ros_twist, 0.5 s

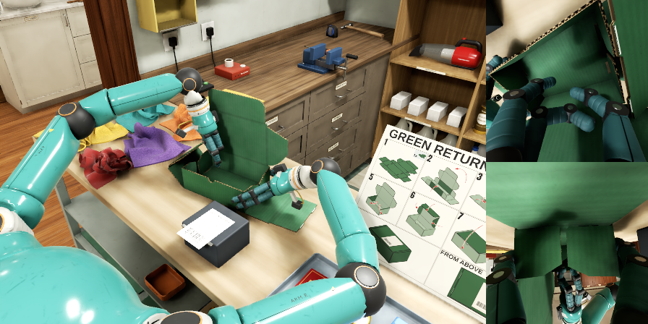R 620 -62 902, 4 85 -53, -100 4 -1, 126, tips 0 -83 141, 12 74 145, -12 81 143. L 636 69 950, 7 -27 -96, 54 82 -19, 0, tips 0 13 139, 12 -25 148, -12 22 97. Base. Camera -128 -489 1555, 71 44 -55, 51 -86 -2

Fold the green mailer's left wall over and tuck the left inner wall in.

right_twist: {linear: {x: 0.000, y: 0.000, z: -0.001}, angular: {x: 0.00, y: 0.00, z: 0.00}}
right_gripper: {position: 0.126}
right_thumb: {thumb_x: 0.000, thumb_y: -0.001, thumb_z: -0.002}
right_index: {index_x: 0.000, index_y: 0.003, index_z: -0.001}
right_middle: {middle_x: 0.000, middle_y: 0.000, middle_z: 0.000}
left_twist: {linear: {x: -0.006, y: 0.146, z: 0.098}, angular: {x: -0.62, y: 0.28, z: 1.10}}
left_gripper: {position: 0.000}
left_thumb: {thumb_x: 0.000, thumb_y: 0.000, thumb_z: 0.000}
left_index: {index_x: 0.000, index_y: 0.002, index_z: -0.001}
left_middle: {middle_x: 0.000, middle_y: 0.000, middle_z: 0.000}
cmd_vel: {linear: {x: 0.000, y: 0.000}, angular: {z: 0.000}}
